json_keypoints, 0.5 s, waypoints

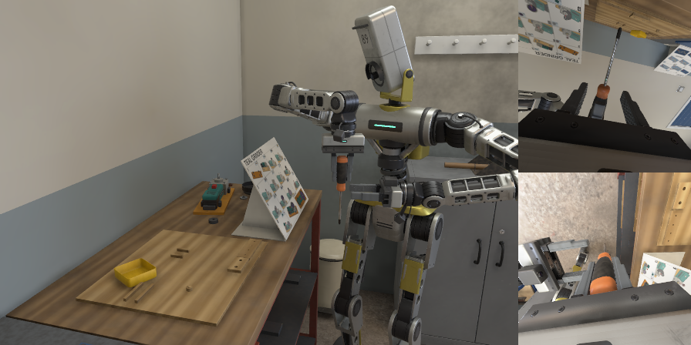R 429 13 257, 0 1 -100, 56 -83 -1, 29. L 409 47 215, 50 -87 0, 87 50 0, 60. Base. Camera 1433 539 584, -74 -61 -27, -63 77 -1
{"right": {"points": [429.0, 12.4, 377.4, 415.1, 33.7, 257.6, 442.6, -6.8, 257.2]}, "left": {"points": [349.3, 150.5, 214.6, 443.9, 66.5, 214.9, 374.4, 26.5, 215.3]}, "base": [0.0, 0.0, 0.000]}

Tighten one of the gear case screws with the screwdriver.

{"right": {"points": [482.3, -99.6, 425.5, 467.7, -86.5, 305.5, 496.8, -112.4, 305.5]}, "left": {"points": [349.3, 150.3, 214.8, 443.8, 66.2, 215.1, 374.2, 26.3, 215.5]}}
